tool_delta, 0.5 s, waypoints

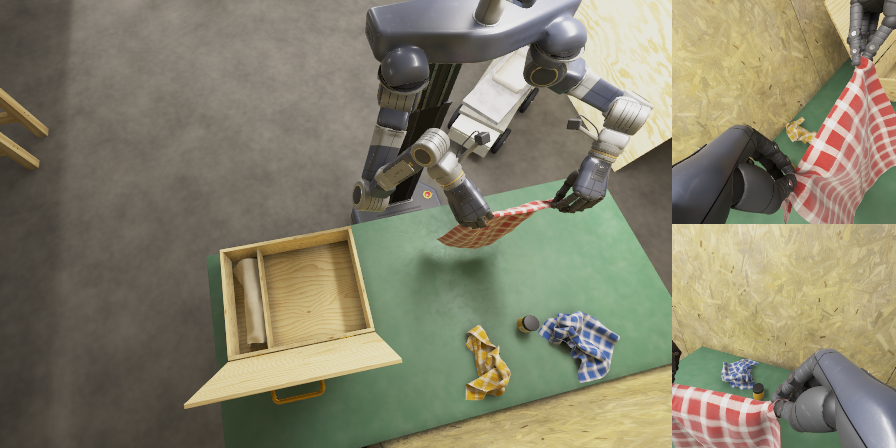R 371 823 370, 59 81 0, 24 -17 -95, 0, tips 14 46 124, 22 53 126, 2 48 126, -13 47 122, -27 48 109. L 582 857 423, -20 98 -9, 23 14 96, 0, tips 19 -46 121, 21 -58 126, 4 -56 125, -13 -51 122, -27 -54 109. Base. Camera 2060, 0 92 39, 100 0 0

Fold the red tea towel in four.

R501502501t506532482i497477489m503490494l500500500 L497499502500500500500t500476487i499521491m500508496r500500500l500500500 B484492500
